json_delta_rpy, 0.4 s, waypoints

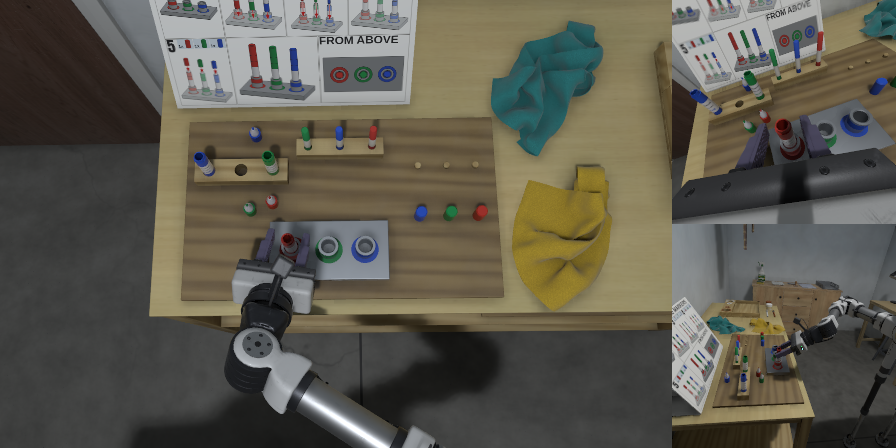R 757 -95 106, 80 -15 -58, -18 -98 1, 44. Base. Camera 573 -183 1001, 23 1 -97, -3 -100 -2

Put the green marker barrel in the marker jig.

{"arm": {"position": {"x": 18.9, "y": 1.7, "z": 23.6}, "rotation": {"roll": 0.1, "pitch": 0.8, "yaw": 0.7}}, "base": {"forward": 0.3, "left": 0.0, "turn_left": 0.0}}
